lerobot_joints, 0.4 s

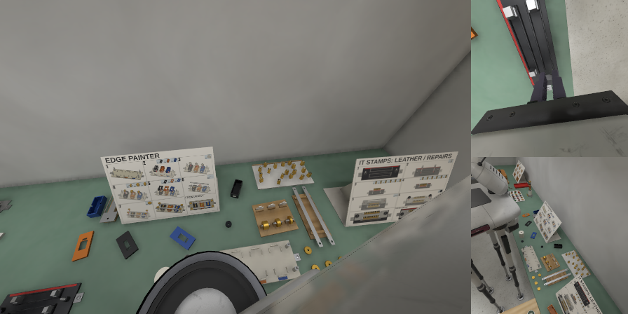R joints -96 81 90 60 97 86 -37, 506 596 67, 1 -1 -100, -96 28 -1, 12. Torso joints 676. Base. Head -24 46. Camera 243 -33 689, 64 -29 -72, -41 -91 0
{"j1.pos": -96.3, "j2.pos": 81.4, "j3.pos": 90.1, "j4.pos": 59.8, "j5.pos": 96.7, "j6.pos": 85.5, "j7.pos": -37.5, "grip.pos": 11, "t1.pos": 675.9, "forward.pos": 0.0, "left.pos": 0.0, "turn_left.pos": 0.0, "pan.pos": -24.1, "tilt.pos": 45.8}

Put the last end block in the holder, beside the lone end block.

{"j1.pos": -96.3, "j2.pos": 81.3, "j3.pos": 90.3, "j4.pos": 60.1, "j5.pos": 96.9, "j6.pos": 85.2, "j7.pos": -37.8, "grip.pos": 0, "t1.pos": 675.9, "forward.pos": 0.0, "left.pos": 0.1, "turn_left.pos": 0.0, "pan.pos": -24.1, "tilt.pos": 45.8}
